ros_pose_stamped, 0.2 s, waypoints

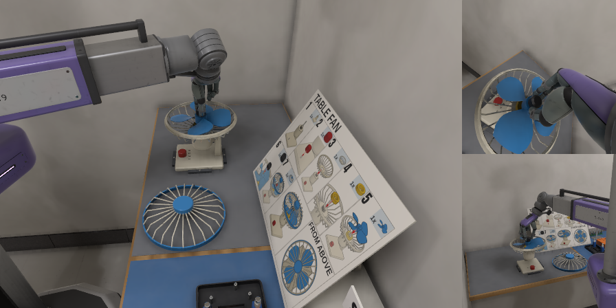R 438 484 177, 0 -1 -100, -43 90 0, 23, tips 15 27 122, 24 65 123, 6 65 123, -8 32 78, -18 32 70. Camera 718 -220 596, -21 77 -61, 96 27 1
pose: {position: {x: 0.4380, y: 0.4840, z: 0.1771}, orientation: {x: 0.219, y: -0.976, z: 0.003, w: 0.002}}
gripper: {position: 0.0235}
thumb: {thumb_x: 0.0149, thumb_y: 0.0268, thumb_z: 0.1218}
index: {index_x: 0.0237, index_y: 0.0654, index_z: 0.1233}
middle: {middle_x: 0.0065, middle_y: 0.0652, middle_z: 0.1233}
ring: {ring_x: -0.0083, ring_y: 0.0318, ring_z: 0.0778}
little: {little_x: -0.0180, little_y: 0.0321, little_z: 0.0699}

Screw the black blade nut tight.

pose: {position: {x: 0.4372, y: 0.4831, z: 0.1772}, orientation: {x: -0.010, y: -1.000, z: 0.003, w: 0.002}}
gripper: {position: 0.0074}
thumb: {thumb_x: 0.0159, thumb_y: 0.0358, thumb_z: 0.1198}
index: {index_x: 0.0237, index_y: 0.0613, index_z: 0.1223}
middle: {middle_x: 0.0065, middle_y: 0.0642, middle_z: 0.1213}
ring: {ring_x: -0.0083, ring_y: 0.0317, ring_z: 0.0773}
little: {little_x: -0.0179, little_y: 0.0321, little_z: 0.0710}
